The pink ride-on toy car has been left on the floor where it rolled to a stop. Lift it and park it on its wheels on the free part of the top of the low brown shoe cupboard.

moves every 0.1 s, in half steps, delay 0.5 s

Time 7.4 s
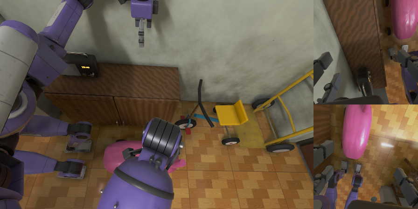C561 R506637270500600500499500400128e468588196 L490611399500600500499500400128e421587430

hold
R498510500502500500500 L506504491500500498500
R496528501504500501500 L514512477501500496500e522520498
R492554501509500505500 L527524459501500494500e532520494
R486576502513500506500 L538534438500502490500e539520491
R480590502517500503500 L546542425502502486500e547526488
R476596500519500503500 L549546420501502482500e546528486
R471598499519500503500 L551548418500502480500e544526484
R467598498519502503500 L549548418500502480500e546528482
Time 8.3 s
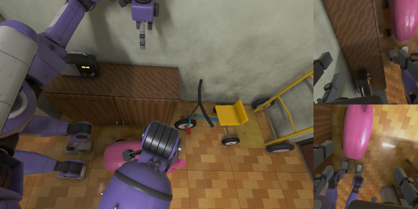C561 R505639271500600501499501400128e467590195 L491612396502600500499500400128e423589430

R465596496520502500500 L547550419500502478500
R460594495520502498500 L547552419500502478500
R458592493520502497500 L546554417498502476500
R454592492520504497500 L544554417497502474500
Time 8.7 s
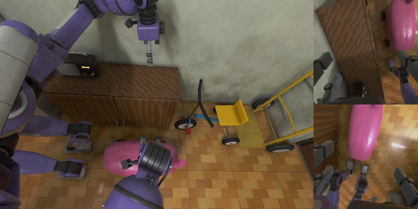C561 R501658271496599513499513401128e463598189 L500620381512599502498502400128e433595427

R450590491522504496500e454524468 L540554418499502474500
R449588489521504494500 L538554418499502472500
R447586487521504492500 L536558416499504470500
R443584488521504492500 L532558417497504470500
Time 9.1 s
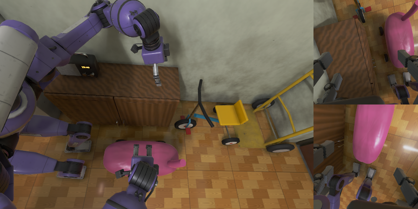C561 R492682270496596528497528404128e456607181 L512633361529596503497504400128e445603422

R441582488521504492500 L530560416496504468500
R441582488521504492500 L528560418496504468500
R439582488523504490500 L524560417496504466500
R437580487523504490500 L522560415496504464500
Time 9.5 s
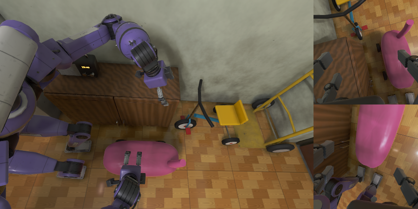C561 R482701268500591542496542410128e446613174 L521644343547588502496504400128e455614415

R433578487523504490500 L517560414496506464500
R435578489525504490500 L513560414496506464500
R435578489524502488500 L509562415494506465500
R437576491524502488500 L509564415493508463462e491580447
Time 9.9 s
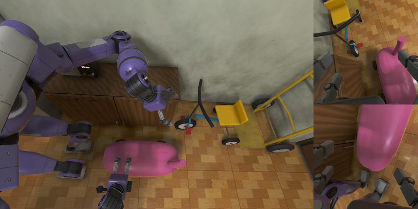C561 R469719266506582556496556418128e436620168 L528657325566575498494503400128e462627406

R434576493527502489500 L508568421493508463500e483574452
R432576494526502487500 L506572430494510465500e474572456
R431574498526500487500 L502582445495508472500e471566460
R431574500526500487500 L501596459498506486500e473556464
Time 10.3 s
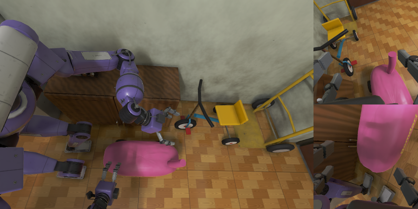C561 R455736263514570570499571429128e431628167 L532669305583555493490502401128e466645393

R434574506528500487500 L503606473499502494500e474548468
R433574510528500487500 L504610489e473542474
R436574519528498485500 L504610499e474536478
R444572526528498485500 L503606504500500502500e474532480
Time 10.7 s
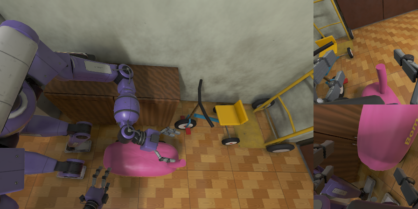C561 R440753262520553582506583445128e432643172 L534684288594532486484501401108e463661382

R456562538524498488500 L501600506e476530480
R470550548519496491500 L501590508e478526479
R484538549511498494500 L501574506e482522481
R497522541506500497500 L501552504e487516484
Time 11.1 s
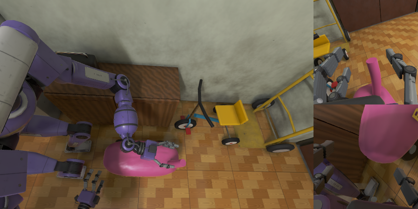C561 R425769263523531592515592465128e424666182 L534706283595527484483501401090e458671374

R507510527 L501532504e494508491
hold
R503502504 L500504502
hold
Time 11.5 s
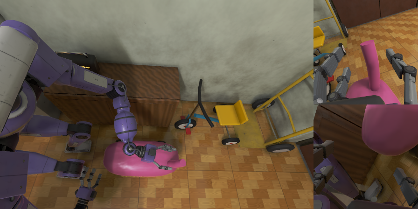C561 R416781272521512597524596483128e412689203 L535725283595527484483501401090e453678368

hold
R500504500e486502490 L500506498e469530499
R498518500e464516480 L497520494e407590488
R496534499e453532476 L495538497e362630467
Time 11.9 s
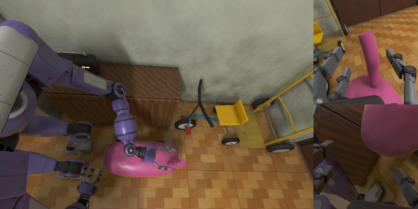C561 R416783277522510597525596485128e409693211 L535731283595527484483501401090e451680366

R500538498e457540477 L499544506500500500500e354630444
R504530497e464534482 L501532508e367600426
R504516497e468518489 Le385562413
Re477506498 L499500504e425526432
hold
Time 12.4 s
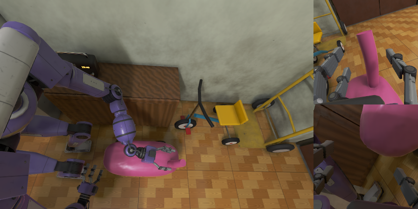C561 R416785277522510597524596484128e405695209 L535733282595528484483501402090e443689364

hold
hold
R510502521 L513506494500508498500
R519504541500502500500 L530510487500518498500
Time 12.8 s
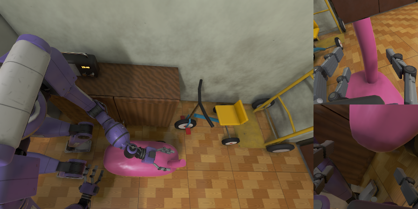C561 R416792277522510597525596484128e397702205 L535740282594529483482500402090e416710350

R525506552 L540512485500520500500
R527506550 L541512481500518500500
R527504548 L538512483500512500500
R524506543 L534510488
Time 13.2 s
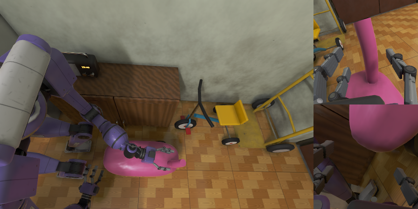C561 R416792276522510597525596484128e396702205 L535739283595528484483501402090e412711346

R518504533 L527508491
R514502524 L519506493500500502460
R509502517 L511504496500500500460
R506502511 L508502497500500500460
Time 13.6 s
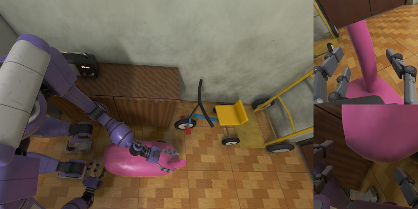C561 R421793287523510597525596484128e398704210 L543742280592527471470501405090e421709348

L504502497
L502502500500500500460
R500500500 L500502500500500500460
R500500500500500500482 L500500500500500500460
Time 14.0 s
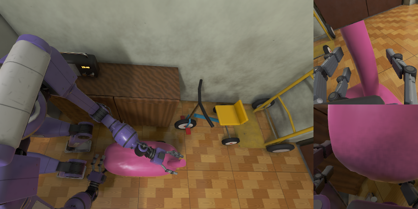C561 R425794294523510597525596484128e401706214 L549744277591527469468501405090e426707345

L500500498500500500460
L500500498502500500490
L500500498502502500490
L500498498502502500490
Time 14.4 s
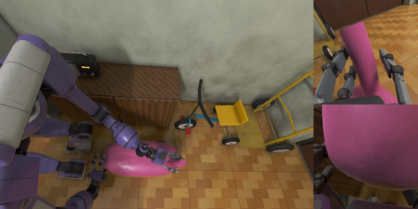C561 R426794296523510597525596484128e401706216 L550744277591527469468501405052e427707344

hold
L500498500
hold
hold
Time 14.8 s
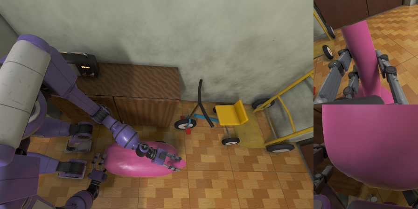C561 R426794296523510597524596484128e401706216 L550744277591527470468500405044e427707343

hold
hold
hold
hold
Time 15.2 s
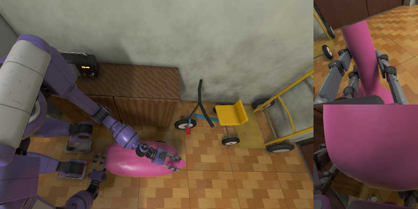C561 R426793296523510597525596484110e401706216 L550744277591527469468500405043e427707343

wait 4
R500492500 L500486502
R500480498 L500474502
R505458493500498500500 L507454503504500497500
R510440486500494498500 L516436509506496497500
R523428470502486498500 L531420525510490496500e538484532
R531422458502480498500 L541416535510486496500e541482523
R540426452502478498500 L548420542508482497500e538484510
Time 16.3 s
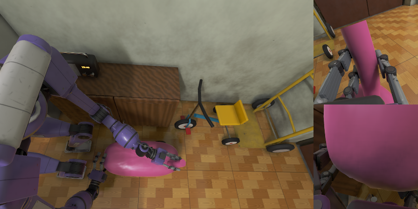C561 R426793295523511597524596483111e401706214 L550744278591527470469499405043e427707344

R540438450504478497500 L544432545506482497500e532486498
R535454459504482497500 L537448536508486497500e526488497
R525470471502488498500 L525466526508490497500e520490497
R512484486502494498500 L511482514e510496500
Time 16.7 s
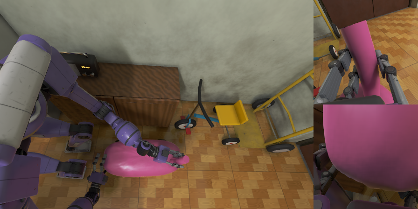C561 R429781291516512598525596484111e404698201 L554731282593528476476498403043e430706349

L503490506506500497500e505498505
hold
R500494500
hold
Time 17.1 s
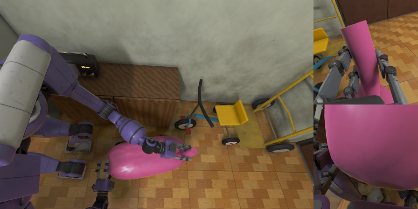C561 R437770281501512599527596488111e417687189 L563720290595528489490498401043e436703348

R500490500 L500486500e498496498
R500482500e496486501 L500478500e490490488
R500472498e492478503 L498468500e485478482
R498466498e490470504 L498460500508502497500e485468482
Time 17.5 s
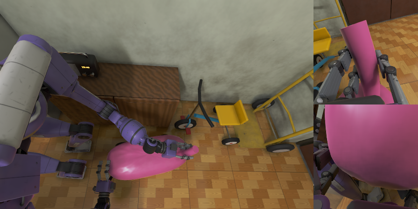C561 R438769280500511599527596489111e419686189 L563719291596528491492497400043e437703348

R500458500e489462504 L498454500e487458482
R500450500e488456502 L500446498e489452484
R500442498e487450498 L500438498e489450486
R500446498e488452500 L498442498e492450487
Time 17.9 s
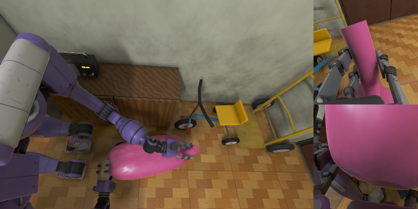C561 R439767280500511599527596489111e419685189 L564717291596528491491498400043e436702346

R500450498e490454504 L498446500e492450489
R498454500502500498500e491458508 L498452500e492450491
R498458500e490460510 L500456500e495450493
R500458500e489460508 L500454500e495450493
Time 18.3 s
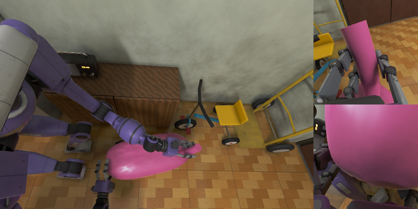C561 R439759280500511599527596489111e417677189 L564709291596527491492498400043e433693341

R500458498e491460506 L498454500e497450494
R500454498e492458503 L498452498e497450496
R498456500e492458503 L498454498e497450494
R500456502e493460505 L500454500e497450496
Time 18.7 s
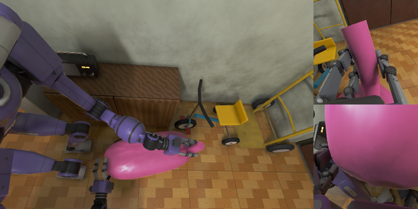C561 R439748280500511599528596490111e415666190 L564697291596527491492498400043e431682338

R498456500e490460504 L498454500e497452496
R498456498e492458501 L498454500e497452496
R500458498e492460503 L500454498e499452496
R500456500e492460501 L500456500e500454498
